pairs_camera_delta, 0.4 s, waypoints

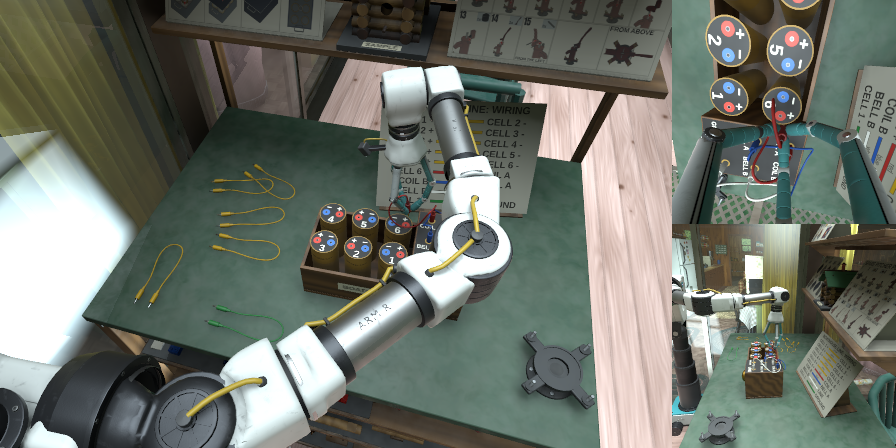R 164 -40 1018, 15 69 71, 57 -65 50, 7, tips 0 -12 200, 8 4 199, -8 4 200. Base. Camera 992, -3 -62 -78

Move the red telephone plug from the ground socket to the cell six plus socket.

position x=-2 y=+15 z=+5 rotation rx=-0.3 ry=+0.0 rz=+0.0 grip=-7 thumb thumb_x=+0 thumb_y=+8 thumb_z=-2 index index_x=-6 index_y=-5 index_z=-3 middle middle_x=+8 middle_y=-8 middle_z=-4
